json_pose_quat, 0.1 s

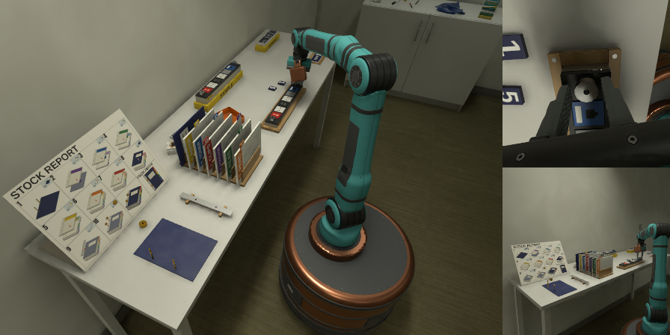R 414 -517 56, 0 0 -100, -100 -5 0, 35. Camera 184 938 873, 22 -68 -70, -95 -31 1
{"arm": {"position": [0.414, -0.517, 0.056], "rotation": [0.000, 0.726, -0.688, -0.001], "gripper": 0.035}}

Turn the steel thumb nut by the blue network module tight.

{"arm": {"rotation": [0.000, 0.692, -0.722, -0.001]}}
